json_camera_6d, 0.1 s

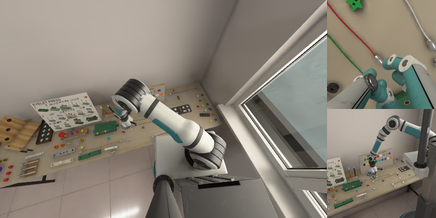R -301 147 969, -1 49 87, -96 22 -14, 38, tips 0 28 100, 15 -5 147, 15 21 147, -15 21 147, -15 -5 147. Base. Camera 996, 0 -48 -88
{"arm": {"position": [-0.301, 0.147, 0.969], "rotation": [0.264, 0.842, -0.470, -0.964, 0.224, -0.140], "gripper": 0.038, "thumb": [0.000, 0.028, 0.100], "index": [0.015, -0.005, 0.147], "middle": [0.015, 0.021, 0.147], "ring": [-0.015, 0.021, 0.147], "little": [-0.015, -0.005, 0.147]}, "base": [0.000, 0.000, 0.000]}

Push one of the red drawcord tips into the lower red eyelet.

{"arm": {"position": [-0.296, 0.149, 0.998], "rotation": [0.248, 0.850, -0.464, -0.969, 0.210, -0.133], "gripper": 0.038, "thumb": [0.000, 0.028, 0.101], "index": [0.016, -0.005, 0.147], "middle": [0.016, 0.021, 0.147], "ring": [-0.016, 0.021, 0.147], "little": [-0.015, -0.005, 0.147]}, "base": [0.000, 0.000, 0.000]}
